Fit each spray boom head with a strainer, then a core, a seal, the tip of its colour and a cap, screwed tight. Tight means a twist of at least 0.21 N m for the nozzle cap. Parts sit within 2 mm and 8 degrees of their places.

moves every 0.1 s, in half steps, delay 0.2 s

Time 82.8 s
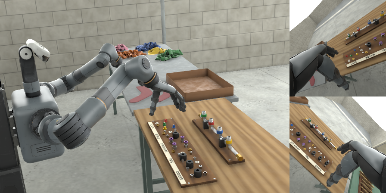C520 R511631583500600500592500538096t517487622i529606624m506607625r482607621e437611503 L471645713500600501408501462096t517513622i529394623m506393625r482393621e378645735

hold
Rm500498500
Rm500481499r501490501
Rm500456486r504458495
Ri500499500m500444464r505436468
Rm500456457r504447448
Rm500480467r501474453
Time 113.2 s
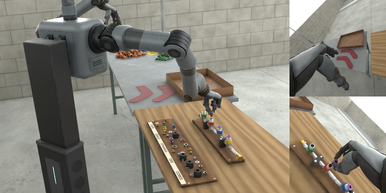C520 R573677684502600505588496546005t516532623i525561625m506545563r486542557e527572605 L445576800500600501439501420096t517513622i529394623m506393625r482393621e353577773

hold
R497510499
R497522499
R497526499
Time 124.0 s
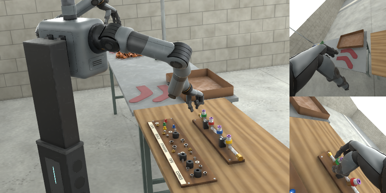C520 R551683711504600504580494560014t517525623i525568625m506544575r487540567e529587619 L445576800500600501439501420096t517513622i529394623m506393625r482393621e353577773

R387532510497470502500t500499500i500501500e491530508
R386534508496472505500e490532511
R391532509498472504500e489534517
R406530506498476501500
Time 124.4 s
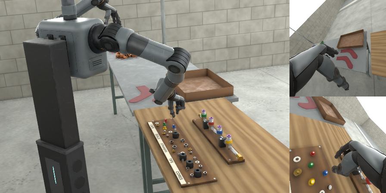C520 R526690713502600502564497576015t517524623i525568625m506544575r487540567e528592620 L445576800500600501439501420096t517513622i529394623m506393625r482393621e353577773

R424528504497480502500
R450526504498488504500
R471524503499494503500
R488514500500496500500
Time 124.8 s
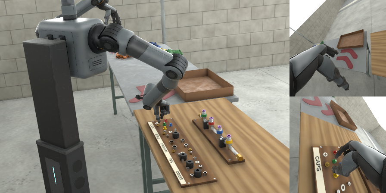C520 R506697715500600500550499586015t517524623i525568625m506544575r487540567e525600623 L445575800500600501439501420096t517513622i529394623m506393625r482393621e353577773

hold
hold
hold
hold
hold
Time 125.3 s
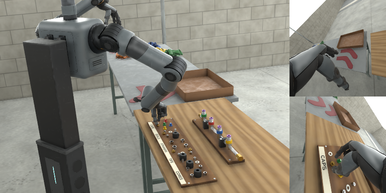C520 R504699715500600500548500587015t517524623i525568625m506544575r487540567e524602624 L445576800500600501439501420096t517513622i529394623m506393625r482393621e353577773

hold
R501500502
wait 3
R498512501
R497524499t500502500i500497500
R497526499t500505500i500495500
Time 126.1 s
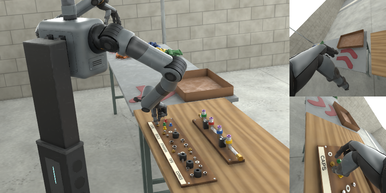C520 R504700715500600500549500587015t517524623i525568625m506544575r487540567e524602624 L445576800500600501439501420096t517513622i529394623m506393625r482393621e353577773

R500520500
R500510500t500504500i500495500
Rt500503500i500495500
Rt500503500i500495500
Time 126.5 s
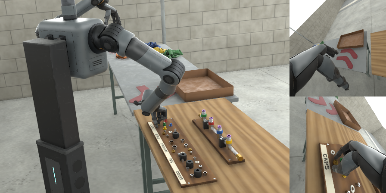C520 R504704715500600500549500587009t517528623i525564625m506544575r487540567e522606625 L445576800500600501439501420096t517513622i529394623m506393625r482393621e353577773

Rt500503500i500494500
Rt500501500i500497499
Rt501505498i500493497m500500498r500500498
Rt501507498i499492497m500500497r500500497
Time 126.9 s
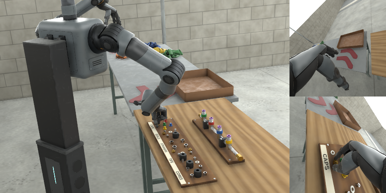C520 R504704715500600501549499587006t517530624i525561626m506544575r487540567e522606625 L445576800500600501439501420096t517513622i529394623m506393625r482393621e353577773

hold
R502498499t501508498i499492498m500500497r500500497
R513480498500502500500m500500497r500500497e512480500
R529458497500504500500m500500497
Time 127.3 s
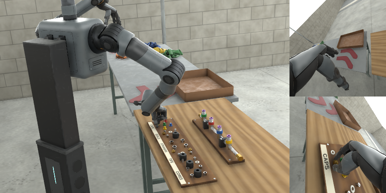C520 R504704715500600500549500587005t516530623i525560625m506544572r487540564e522606625 L445576800500600501439501420096t517513622i529394623m506393625r482393621e353577773

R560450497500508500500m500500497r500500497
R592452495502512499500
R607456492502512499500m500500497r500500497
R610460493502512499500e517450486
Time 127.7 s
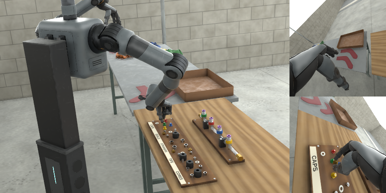C520 R514696714501600501553499585005t516530623i525560625m506544568r487540561e525599623 L445576800500600501439501420096t517513622i529394623m506393625r482393621e353576773

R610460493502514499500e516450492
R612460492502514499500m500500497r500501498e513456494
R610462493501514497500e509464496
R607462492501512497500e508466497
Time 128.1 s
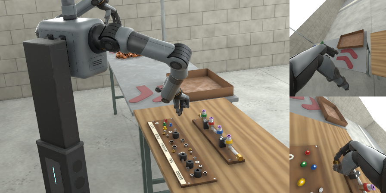C520 R538687713501600502561498579005t516530623i525560625m506544566r487540558e529588619 L445576800500600501439501420096t517513622i529394623m506393625r482393621e353577773

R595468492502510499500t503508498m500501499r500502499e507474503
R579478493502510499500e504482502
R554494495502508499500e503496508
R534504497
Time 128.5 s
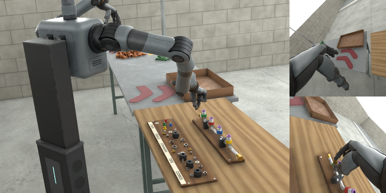C520 R561680711502600503568497574005t516530623i525560625m506545563r486542556e531581619 L445575800500600501439501420096t517513622i529394623m506393625r482393621e353576773

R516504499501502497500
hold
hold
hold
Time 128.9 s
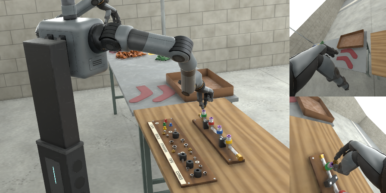C520 R567680711503600503570496571005t517530623i525560625m506545563r486543556e531581620 L445576800500600501439501420096t517513622i529394623m506393625r482393621e353576773

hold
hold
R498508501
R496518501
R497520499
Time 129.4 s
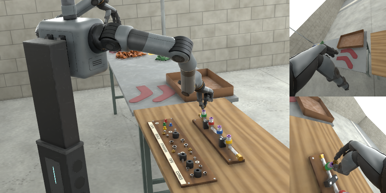C520 R567680711504600503570495571005t517530623i525560625m506545563r486543556e531581620 L445576800500600501439501420096t517513622i529394623m506393625r482393621e353576773

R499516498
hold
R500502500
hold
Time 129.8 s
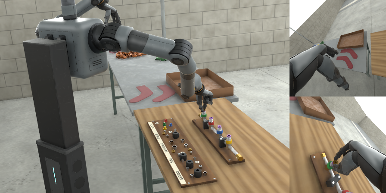C520 R567684711503600503570495571005t517530623i525560625m506545563r486543556e531584621 L445576800500600501439501420096t517513622i529394623m506393625r482393621e353576773

hold
Rt501505499i499494498
Rt501502500i500498500
Rt500499500i500501500
Rt500499500i500501500
Rt500498500i500502500
Rt500498500i500502500
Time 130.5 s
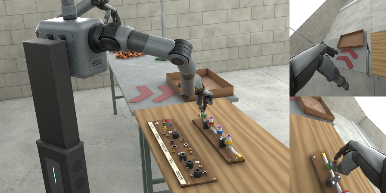C520 R567684711503600503570495571007t516529623i525561626m506545563r486543556e531584621 L445576800500600501439501420096t517513622i529394623m506393625r482393621e353576773

Rt500495500i500506500m500499502r500499502
Rm500499506r500499505
Rt500498500r500499505
Rm500500506r500499505
Rm500500506r500499505
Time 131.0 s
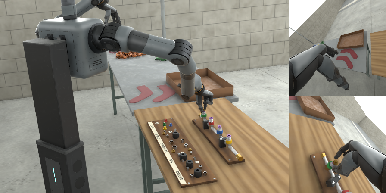C520 R567684711503600503570495571014t516525623i525566625m506544565r487542558e531584621 L445576800500600501439501420096t517513622i529394623m506393625r482393621e353576773

Rm500500505r500499505
R500496500m500500504r500499504
R496478498
R487464494499504503500
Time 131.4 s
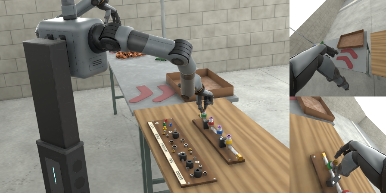C520 R567684711503600503570495571014t516525623i525568626m506544573r487541565e531584621 L445576800500600501439501420096t517513622i529394623m506393625r482393621e353576773

R451478480499514503500i500500499
R414502463499524503500
R394520455499530503500e489514472
R388530454498532501500i500501500e489524483
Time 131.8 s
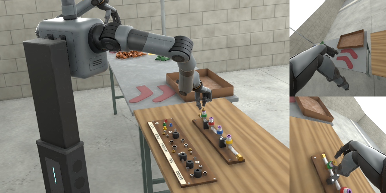C520 R562679709502600503573496568014t516525623i525567625m506544575r487540567e531580618 L445576800500600501439501420096t517513622i529394623m506393625r482393621e353576773

R388534454498532501500e487534487
R389536455499532503500t500499500e485544491
R391536454498532504500e482550495
R395536456498530504500e478556500
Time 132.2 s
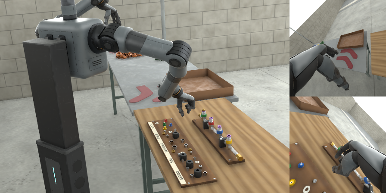C520 R538685699502600502587498549014t516525623i525568625m506544575r487540567e528585612 L445575800500600501439501420096t517513622i529394623m506393625r482393621e353576773

R412540464498524501500e476558504
R434542472498518501500e477552505
R463538484498512501500
R484532494
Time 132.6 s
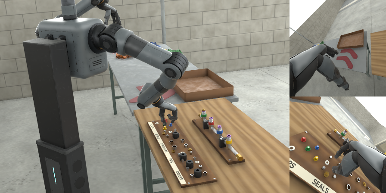C520 R516693689500600501596500528015t516524623i525568625m506544575r487540567e523597612 L445575800500600501439501420096t517513622i529394623m506393625r482393621e353576773

R495518496
R499506498500500500500
hold
R500498500
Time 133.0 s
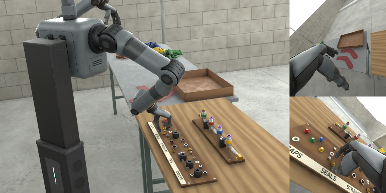C520 R510700687500600500597500523015t516524623i525568625m506544575r487540567e520603613 L445576800500600501439501420096t517513622i529394623m506393625r482393621e353577773

hold
hold
hold
R500512500
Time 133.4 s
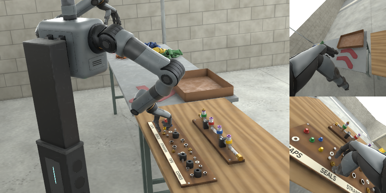C520 R510699687500600500597500523015t516524623i525568625m506544575r487540567e520603613 L445575800500600501439501420096t517513622i529394623m506393625r482393621e353577773

R502522499t501502500i500498500
R500524500t501505500i500496500
R500520500
R502512499t500504500i500496500
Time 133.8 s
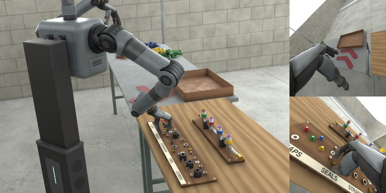C520 R511703687500600500597500523014t517525623i525567625m506544575r487540567e520604613 L445576800500600501439501420096t517513622i529394623m506393625r482393621e353577773

Rt500503500i500496500
Rt500503500i500496500
Rt500503500i500496500
Rt500499500i500499500
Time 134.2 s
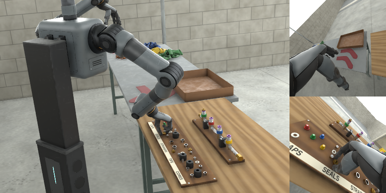C520 R511705687500600500597500523007t517529623i525563625m506544575r487540567e519606614 L445575800500600501439501420096t517513622i529394623m506393625r482393621e353577773

Rt500503499i500496498m500500499r500500499
Rt501507498i500493497m500500497r500500497
hold
R502496499m500500497r500500497
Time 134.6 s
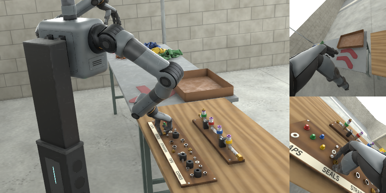C520 R511705687500600500597500523006t517529623i525561624m506544574r487540566e519606614 L445576800500600501439501420096t517513622i529394623m506393625r482393621e353577773

R512478500499500498500m500500497r500500497
R526460500m500500497r500500497e517466493
R558452498m500500497r500500497e526446488
R589452494e526436481
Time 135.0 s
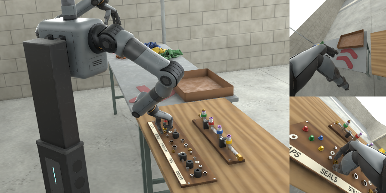C520 R512701687500600500597500523005t517530623i525560624m506544570r487540562e520605613 L445576800500600501439501420096t517513622i529394623m506393625r482393621e353577773

R604458494500500500500m500500497r500500497e521436481
R608460494e517438486
R610462493501500497500e514444488
R608462494m500500497r500501498
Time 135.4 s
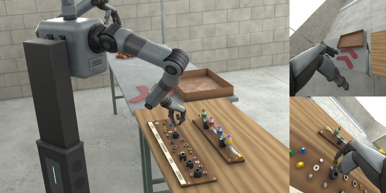C520 R532692686500600500597500523005t517530623i525560624m506544567r487540559e525592610 L445575800500600501439501420096t517513622i529394623m506393625r482393621e353577773

R608460494
R604462494
R593470496m500501499r500502499
R578480495501502497500
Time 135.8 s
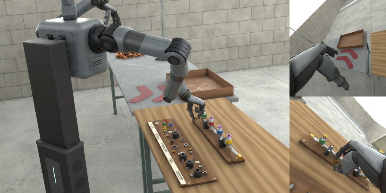C520 R556683684501600500597499523005t517530623i525560624m506544564r487541557e527580607 L445576800500600501439501420096t517513622i529394623m506393625r482393621e353577773

R557492496
R534502497499500498500
R513504498
hold
